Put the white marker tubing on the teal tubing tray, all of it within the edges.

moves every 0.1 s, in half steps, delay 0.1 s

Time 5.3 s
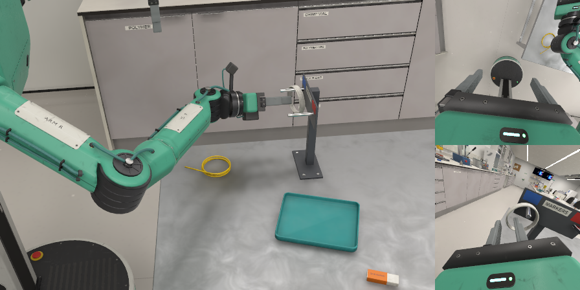C536 R543667523596514526529450418028e449647427 L456620555501600500517499401110e420579640

R516500505
R503498500
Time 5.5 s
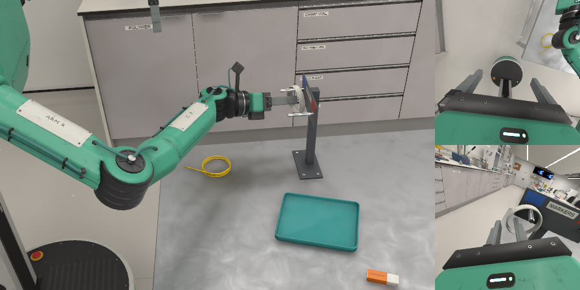C536 R545667524596514526529450418028e450647429 L456620555501600500517499401110e420579640

hold
hold
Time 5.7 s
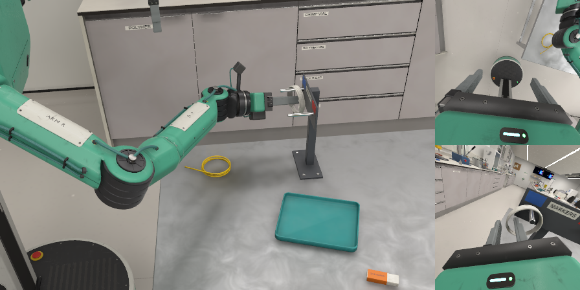C536 R545667524596514526529450418028e450647429 L456620555501600500517499401110e420579640

hold
hold
R497496500
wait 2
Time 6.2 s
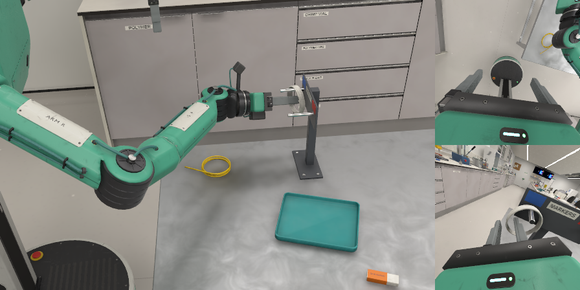C536 R545667524596514526529450418028e450647429 L456620555501600499517499401110e420579640

hold
R497496500500500500479
hold
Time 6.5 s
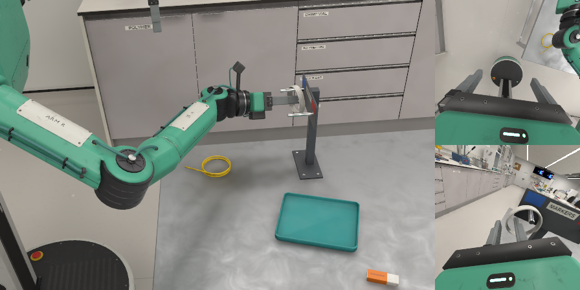C536 R545667524596514526529450418028e450647429 L456620555501600499517499401110e420579640

R497498500
R497498500500500500497
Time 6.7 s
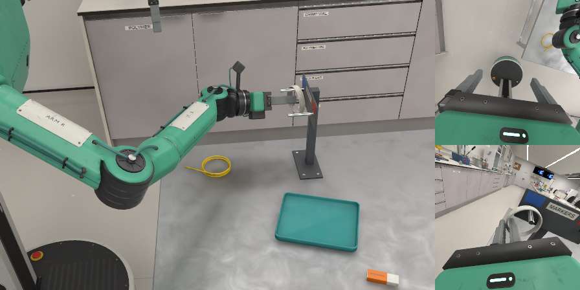C536 R545666524596514526529450418005e450647429 L456620555501600499517499401110e420579640

hold
R497498500499500498504
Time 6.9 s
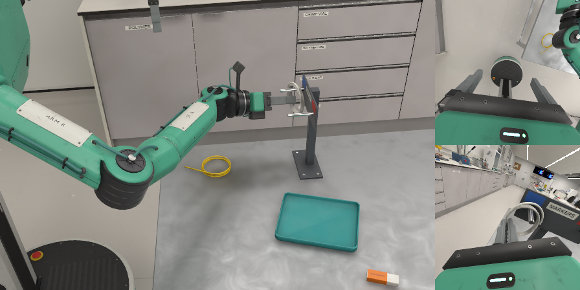C536 R545667524596514526529451418003e450647429 L456620555501600499517499401110e420579640

hold
R497498500500500500497
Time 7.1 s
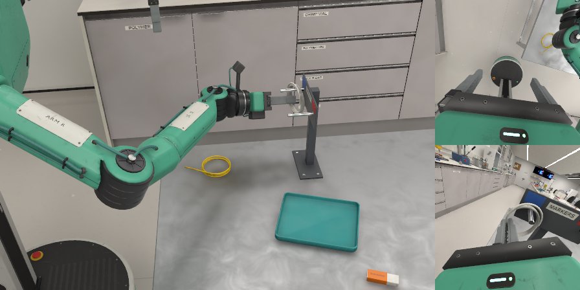C536 R545667524596514526529450418005e450647429 L456620555501600499517499401110e420579640

hold
hold
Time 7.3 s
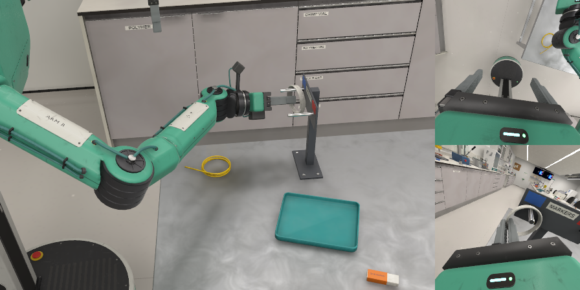C536 R545667524596514526529450418003e450647429 L456620555501600499517499401110e420579640

R497498500500500500504
hold
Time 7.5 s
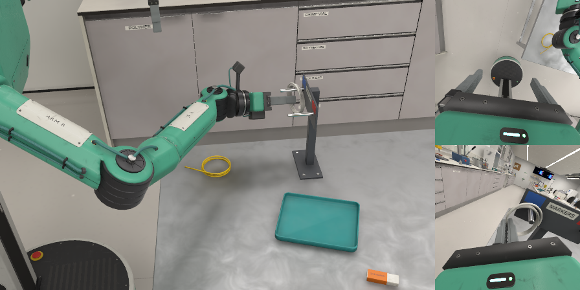C536 R545667524596514526529450418003e450647429 L456620555501600499517499401110e420579640

R497498500500500500497
hold
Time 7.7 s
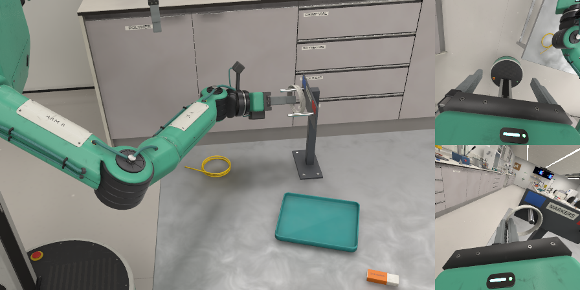C536 R545667524596514526529450418004e450647429 L456620555501600499517499401110e420579640

R498498501500500500504
hold
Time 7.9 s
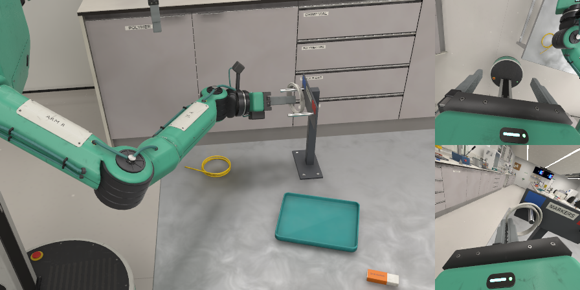C536 R545667524596514526529450418003e450647429 L456620555501600499517499401110e420579640

R494494499500500500497
R486486498500500500497
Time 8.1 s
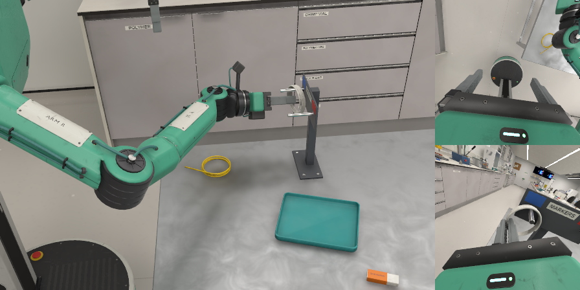C536 R545667524596514526529450418005e450647429 L456620555501600499517499401110e420579640

R476480498e501490492
R460482496e498494487
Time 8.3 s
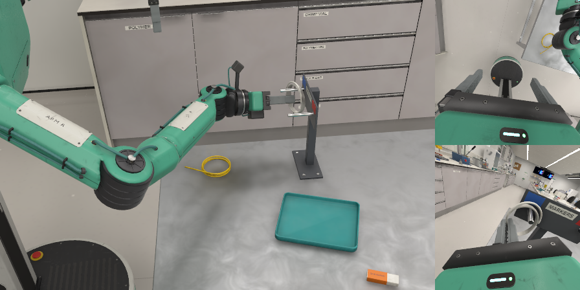C536 R543665524596514526529450418003e450646427 L456620555501600499517499401110e420579640

R446490497e493502483
R435498495500500500509e489508478
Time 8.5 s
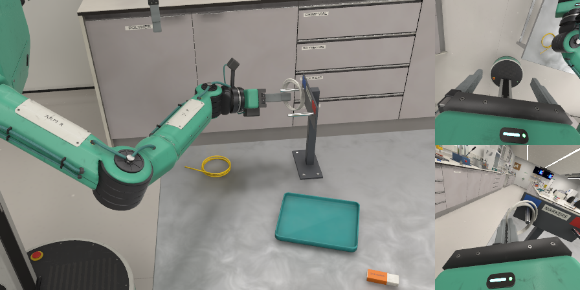C536 R539664524596514526529450418003e449646425 L456620555501600499517499401110e420579640

R430500492497500502500
R430506479489496513509
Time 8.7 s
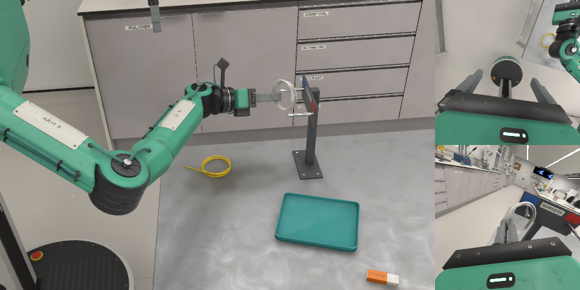C536 R532664523596514526529450418004e447647422 L456620555501600499517499401110e420579640

R440510464484494522500
R465514449481492528500e495454445
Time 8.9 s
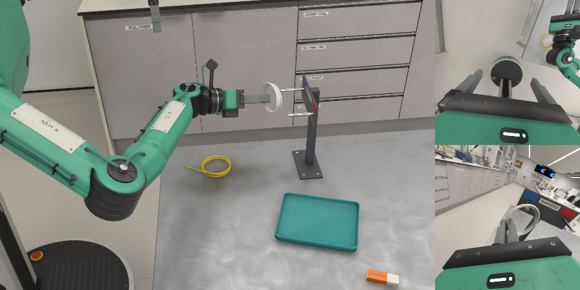C536 R525665521594521526534448421004e446645417 L456620555501600499517499401110e420579640

R489518441479490530500e497440445
R506518436478490531500
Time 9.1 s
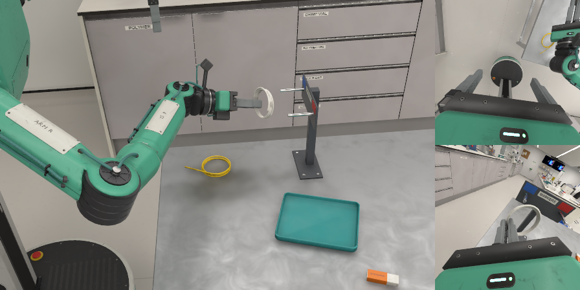C536 R522666515591533527541447426004e445639410 L456620555501600499517499401110e420579640

R513518436478490531500
R520518436476490532500
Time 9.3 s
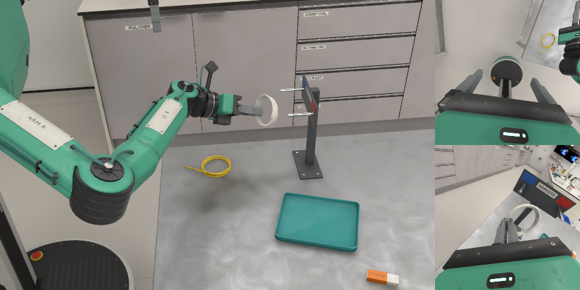C536 R523669508585545527550446432004e445633406 L456620555501600500517499401110e420579640

R523516439478490531500
R523516439478492531500
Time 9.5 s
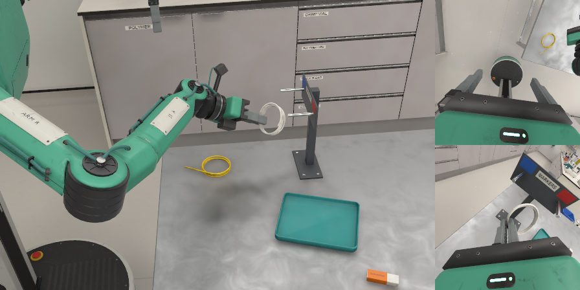C536 R525671501578556526559447439004e445627403 L456620555501600500517499401110e420579640

R520516439479492532500
R519514437477490534500e508446494
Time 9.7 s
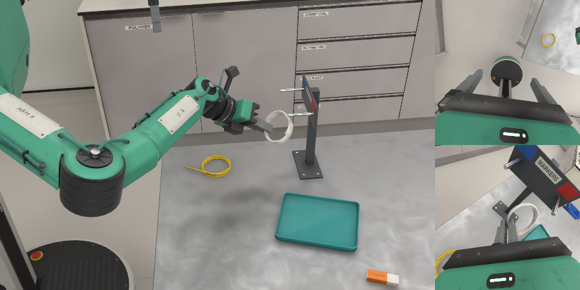C536 R528673495571566524566449445004e445622401 L456620555501600500517499401110e420579640

R520514439476490532500
R520512439478490531500
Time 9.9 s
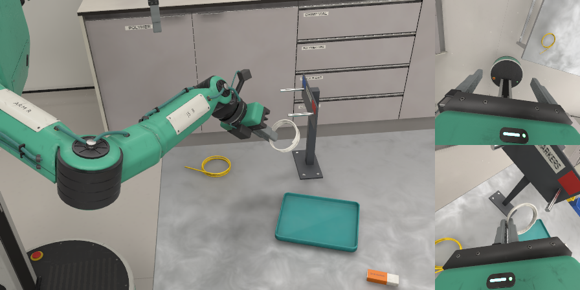C536 R530674488561576521574454451004e446616401 L456620555501600500517499401110e420579640

R520514439478490531500
R519514437478492531500
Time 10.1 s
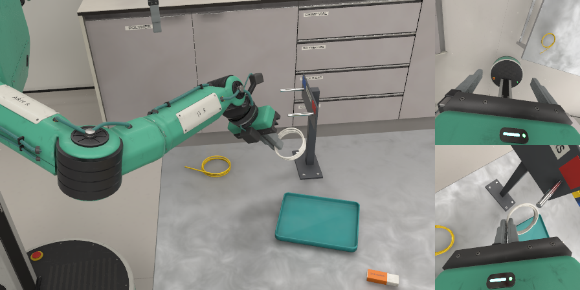C536 R532676481552584517581459457004e447614402 L456620555501600500517499401110e420579640

R517514438478492531500
R517512438478490531500
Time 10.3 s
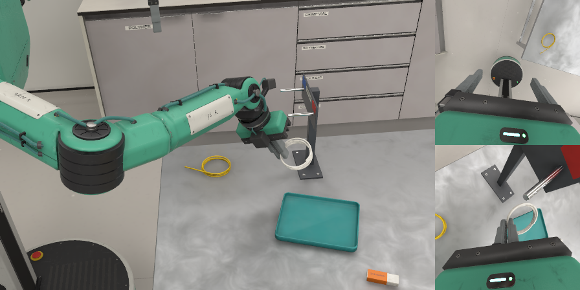C536 R535678475541590511586465463004e448612404 L456620555501600500517500401110e420579640

R518516440478490531500
R517520438477490529500
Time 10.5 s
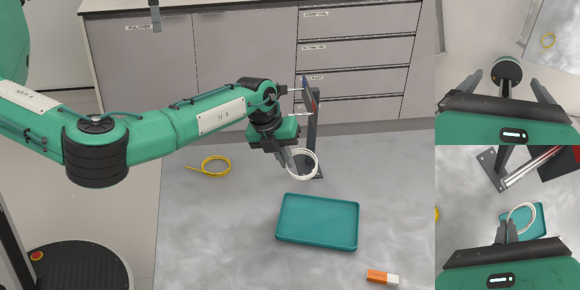C536 R537680468530595505591473469004e451612407 L456620555501600500517500401110e420579640

R517522441477492529500e528498556
R515526442477492529500
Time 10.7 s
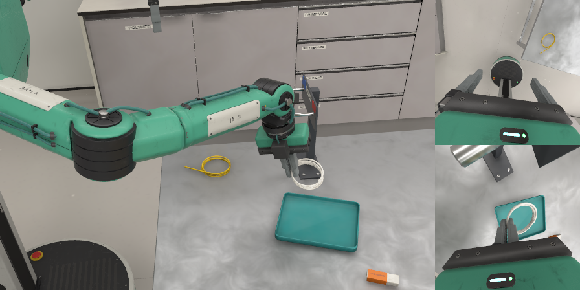C536 R539682461519598499595481474004e453612412 L456620555501600500517500401110e420579640

R514536448478492528500
R510556456482492526500
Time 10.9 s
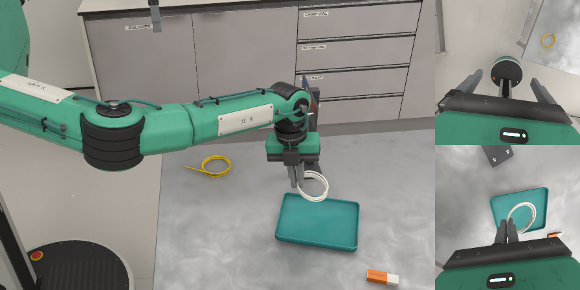C536 R541686455508599491597490478004e456613419 L456620555501600500517500401110e420579640

R507564468484494519500
R501560484490496510500
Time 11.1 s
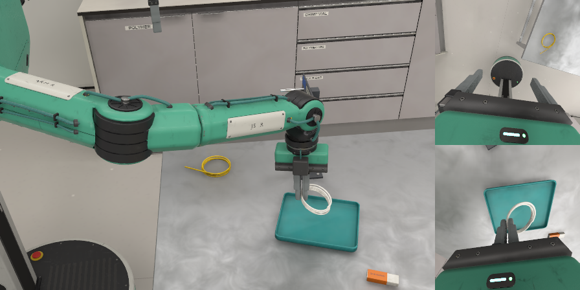C536 R542692451499599485598498482004e459617427 L456620555501600500517500401110e420579640

R498542497
R497520500
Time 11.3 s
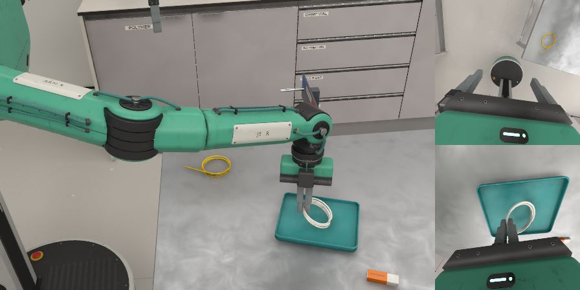C536 R543699449496598483598501483004e459620429 L456620555500600500517499401110e420579640

hold
hold
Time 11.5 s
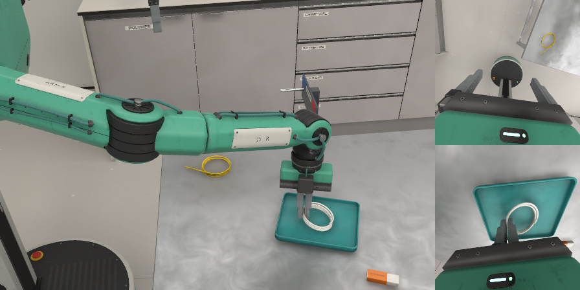C536 R543700449497598482599500483004e459620430 L456620555501600500517499401110e420578640

hold
hold
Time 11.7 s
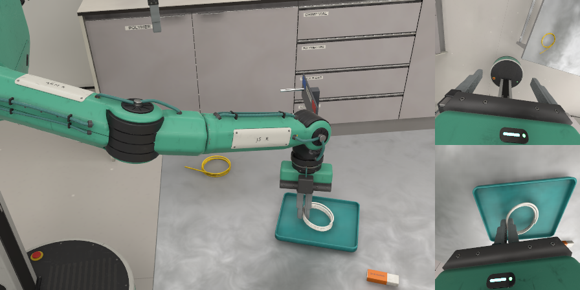C536 R543700449497598482599500483004e459621430 L456620555501600500517499401110e420579640

hold
R496496501
R494496502
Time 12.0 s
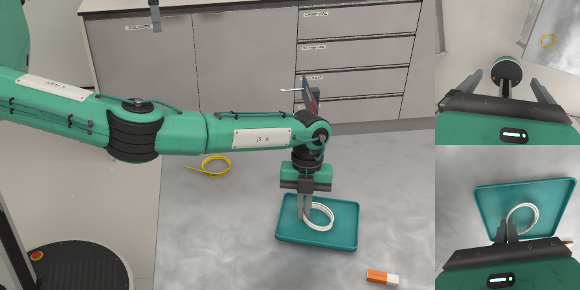C536 R543700449497598482599500483004e459620430 L456620555501600500517499401110e420579640

hold
hold
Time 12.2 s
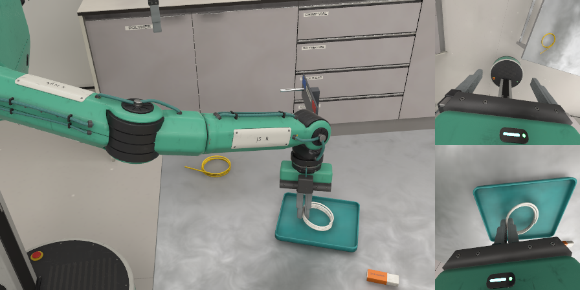C536 R542700450497598482599500483004e459620429 L456620555501600500517499401110e420579640

hold
R497500500
R497504500
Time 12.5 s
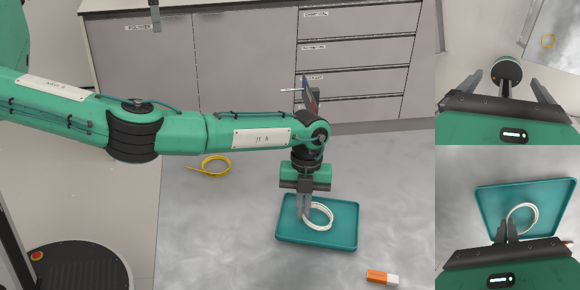C536 R542700449497598482599500483004e459621429 L456620555501600500517499401110e420579640

R496506501
R497506502
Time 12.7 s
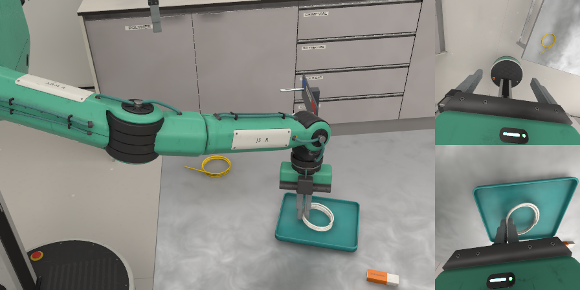C536 R542701449497598482598500483004e459621430 L456620555501600500517499401110e420579640

R498506501
R497506500
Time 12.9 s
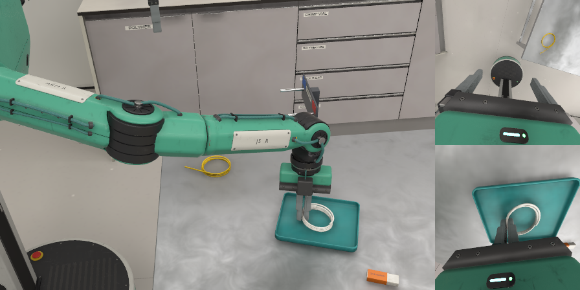C536 R542702450497598482599500483004e459622430 L456620555501600500517499401110e420579640

R496504501
hold
